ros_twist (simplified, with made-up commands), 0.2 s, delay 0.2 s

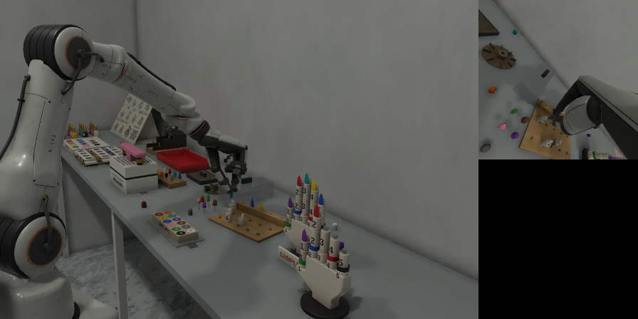R 686 -57 98, -3 -27 -96, 92 -37 7, 0, tips 21 57 176, 23 77 178, 9 64 89, -15 60 80, -31 60 72. Base. Camera -328 -705 508, 82 50 -26, 53 -85 2

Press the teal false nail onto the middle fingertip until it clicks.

twist: {linear: {x: -0.007, y: 0.006, z: -0.037}, angular: {x: 0.00, y: 0.00, z: 0.00}}
gripper: {position: 0.000}
thumb: {thumb_x: 0.000, thumb_y: 0.000, thumb_z: 0.000}
index: {index_x: 0.000, index_y: 0.000, index_z: 0.000}
middle: {middle_x: 0.000, middle_y: 0.000, middle_z: 0.000}
ring: {ring_x: 0.000, ring_y: 0.000, ring_z: 0.000}
little: {little_x: 0.000, little_y: 0.000, little_z: 0.000}
cmd_vel: {linear: {x: 0.000, y: 0.000}, angular: {z: 0.00}}
